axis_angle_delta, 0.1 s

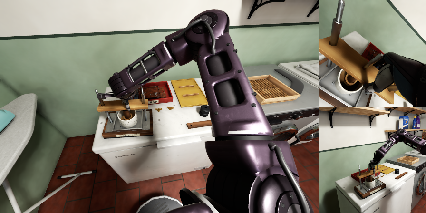R 534 -115 174, 1 3 -100, 90 -43 0, 50, tips 11 9 105, 17 72 105, 3 72 105, -11 72 102, -23 69 92. Base. Head -30 46. Camera 120 -42 572, 59 -35 -73, -50 -86 0

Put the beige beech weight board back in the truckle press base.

position: 0.0 -0.1 -1.8; rotation: 0.89 -0.45 0.02 0.2; gripper: 3.6; thumb: 0.1 2.8 -0.6; index: 0.0 -1.5 -0.2; middle: 0.0 -0.9 -0.1; ring: 0.0 -0.5 0.0
base: 0.0 0.0 0.0
